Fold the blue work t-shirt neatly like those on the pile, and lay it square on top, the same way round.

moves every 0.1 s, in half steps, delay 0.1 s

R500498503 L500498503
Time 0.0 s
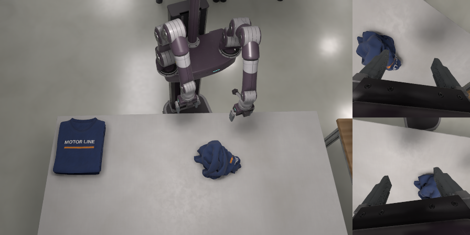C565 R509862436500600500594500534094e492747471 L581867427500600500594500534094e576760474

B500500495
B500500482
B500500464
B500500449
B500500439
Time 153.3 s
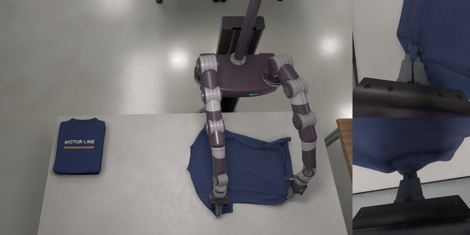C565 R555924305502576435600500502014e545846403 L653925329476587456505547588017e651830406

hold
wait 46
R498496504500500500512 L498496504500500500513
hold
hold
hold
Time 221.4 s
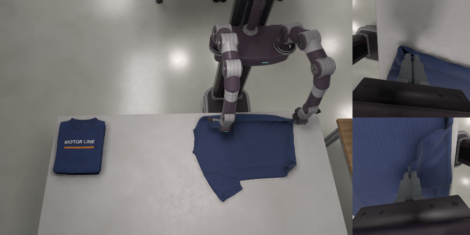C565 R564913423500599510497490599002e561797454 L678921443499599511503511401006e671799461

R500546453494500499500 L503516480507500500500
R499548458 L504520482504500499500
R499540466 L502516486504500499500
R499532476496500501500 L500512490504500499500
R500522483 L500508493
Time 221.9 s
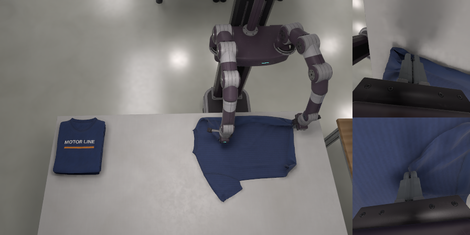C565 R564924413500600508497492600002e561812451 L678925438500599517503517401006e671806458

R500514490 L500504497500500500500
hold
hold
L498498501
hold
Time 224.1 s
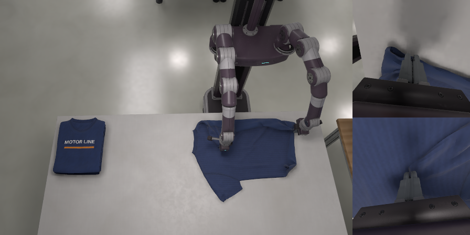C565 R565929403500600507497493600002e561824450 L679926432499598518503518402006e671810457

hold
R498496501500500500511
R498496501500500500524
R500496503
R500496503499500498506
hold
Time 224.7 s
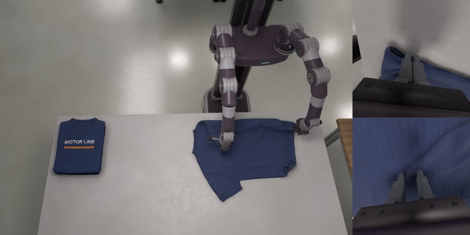C565 R565929403500600507497493600033e561824450 L679926432499598518503518402006e671810457

R498496504
hold
R500494503
R500490500
R500482500500500500503
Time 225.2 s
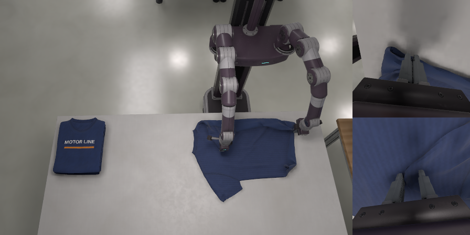C565 R565927403500600506497494600033e561822450 L679926432499598518503518402006e671810457

R497470500
R499460498
R499448496500504500500
R504438495497508500504
R508436494494516499500
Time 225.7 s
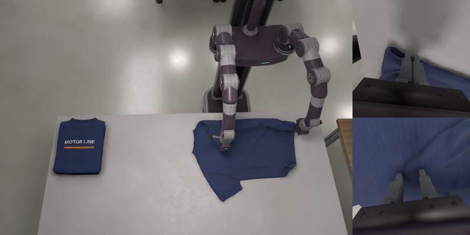C565 R565918402500600506499494600040e561815450 L679926432499598518503518402006e671810457

R514440492492522499500
R521442492492526499500
R529444496492528499504
R536448495489528498500
R544450495489528498500
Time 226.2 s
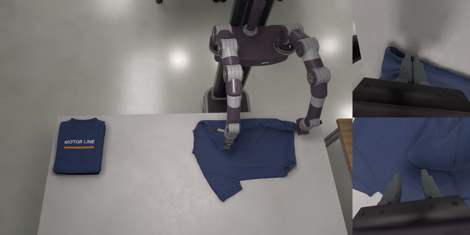C565 R570903400502600497521502598044e563800452 L679926432499598518503518402006e671811457

R550452498492528499500
R555454497492528499503
R550464498492524499500
R543474501493518498500
R528484501496512498500
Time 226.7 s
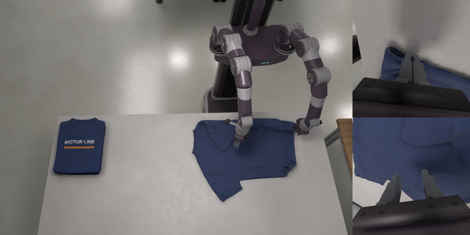C565 R585892399501599487545511589047e572789457 L680926432499598518503518402006e671811457

R517488500497506500500
R508494501
hold
hold
R497498502
hold
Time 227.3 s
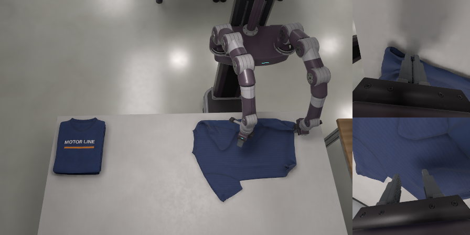C565 R587890399501599486547512587047e574788458 L679926432499598518503518402006e671810457

hold
R497498502500502500500
hold
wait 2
L497498502
L494498502 B501500502
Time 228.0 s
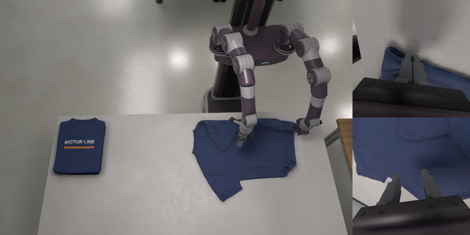C565 R587890399500599486548512587047e574788458 L679926432499598518503518402006e671810457

L491498502500502500500 B502501504
L486498501 B503501506
R500498503 L481498501500504500500 B504502508
L478496501500504500500 B505502511
L474496499500506500500 B506502513
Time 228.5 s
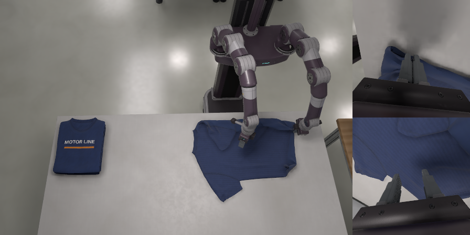C565 R591890397501599486546512588047e577788455 L679926432499598518502518402006e671810457

L470498500500506500500 B507503514
L466500501500506500500 B508503516
L463500500500506500500 B509503518
L460498502500508500500 B510504519
L457498502500510500500 B511504520
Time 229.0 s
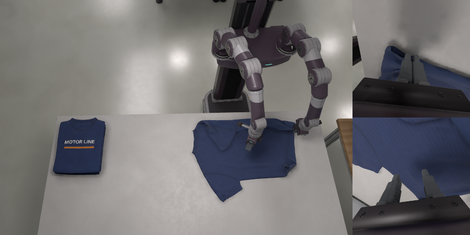C565 R601890393501599486541512590047e584788450 L679926431499598518503518402006e672809455

L456498500500510500500 B511504521
L453498500500508500500 B511504523
L451496501498508501500 B512505524
L451498501500510503500 B512505524
L451498501501510502500 B512505524
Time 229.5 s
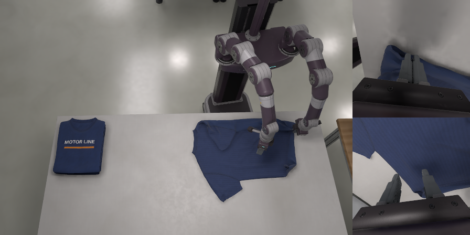C565 R614890388503599487534512593047e592788444 L678926431500598517503517402006e672808454

L448498501500510500500 B512505525
L448498501500510500500 B513505525
L448498501500510500500 B513505524
L451498501501510502500 B512504524
L451498501500510503500 B512504524
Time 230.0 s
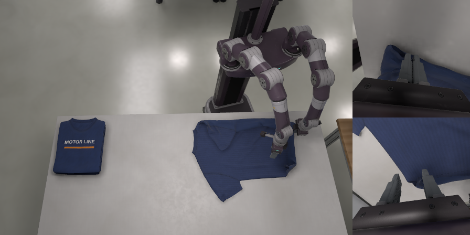C565 R631890383504599487526512596047e604788437 L678926431500598518502518402006e674807452

L452498503498510501500 B512504523
L456498500500510500500 B511505522
L458498501500508500500 B510504521
L460498502500508500500 B510504520
L462498503500508500500 B509504518
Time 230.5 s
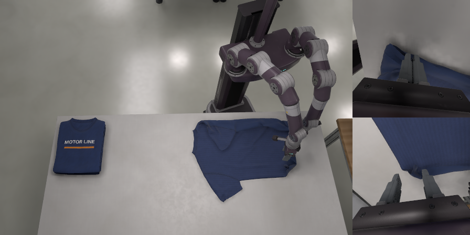C565 R649890380505599487517512598047e618788431 L678926431500598518502518402006e675807451

L466498501500506500500 B508503516
L470498500498506501500 B508502515
L473498500 B507502513
L476498501501504502500 B506503511
L481498501501504502500 B504502509
